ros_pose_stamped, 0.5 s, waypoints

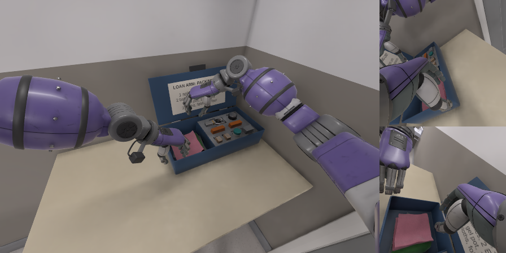R 599 -209 972, 9 14 -99, 47 86 17, 30, tips 15 24 124, 21 70 125, 4 69 125, -12 70 122. L 462 -83 915, 5 -2 -100, -15 99 -3, 50, tips 15 -14 124, 21 -79 125, 4 -79 126, -13 -79 122. Base. Head -20 41. Camera 169 -29 1309, 70 -26 -66, -34 -94 0
right_pose: {position: {x: 0.5989, y: -0.2094, z: 0.9723}, orientation: {x: 0.247, y: 0.965, z: 0.082, w: 0.028}}
right_gripper: {position: 0.0300}
right_thumb: {thumb_x: 0.0148, thumb_y: 0.0244, thumb_z: 0.1243}
right_index: {index_x: 0.0210, index_y: 0.0695, index_z: 0.1250}
right_middle: {middle_x: 0.0041, middle_y: 0.0693, middle_z: 0.1253}
right_ring: {ring_x: -0.0121, ring_y: 0.0697, ring_z: 0.1219}
left_pose: {position: {x: 0.4616, y: -0.0831, z: 0.9150}, orientation: {x: -0.074, y: 0.997, z: -0.013, w: 0.025}}
left_gripper: {position: 0.0498}
left_thumb: {thumb_x: 0.0148, thumb_y: -0.0144, thumb_z: 0.1243}
left_index: {index_x: 0.0210, index_y: -0.0789, index_z: 0.1252}
left_middle: {middle_x: 0.0039, middle_y: -0.0794, middle_z: 0.1255}
left_ring: {ring_x: -0.0127, ring_y: -0.0795, ring_z: 0.1219}
base: {forward: 0.0000, left: 0.0000, turn_left: 0.000}
head: {pan: -0.352, tilt: 0.722}

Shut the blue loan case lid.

right_pose: {position: {x: 0.6369, y: -0.2484, z: 1.0578}, orientation: {x: 0.508, y: 0.846, z: 0.136, w: 0.090}}
right_gripper: {position: 0.0303}
right_thumb: {thumb_x: 0.0149, thumb_y: 0.0244, thumb_z: 0.1243}
right_index: {index_x: 0.0210, index_y: 0.0691, index_z: 0.1250}
right_middle: {middle_x: 0.0041, middle_y: 0.0689, middle_z: 0.1253}
right_ring: {ring_x: -0.0120, ring_y: 0.0697, ring_z: 0.1218}
left_pose: {position: {x: 0.4507, y: -0.0128, z: 0.9222}, orientation: {x: -0.198, y: 0.977, z: -0.077, w: 0.020}}
left_gripper: {position: 0.0499}
left_thumb: {thumb_x: 0.0148, thumb_y: -0.0143, thumb_z: 0.1243}
left_index: {index_x: 0.0209, index_y: -0.0790, index_z: 0.1251}
left_middle: {middle_x: 0.0040, middle_y: -0.0794, middle_z: 0.1255}
left_ring: {ring_x: -0.0127, ring_y: -0.0793, ring_z: 0.1219}
base: {forward: 0.0001, left: 0.0000, turn_left: 0.000}
head: {pan: -0.350, tilt: 0.723}
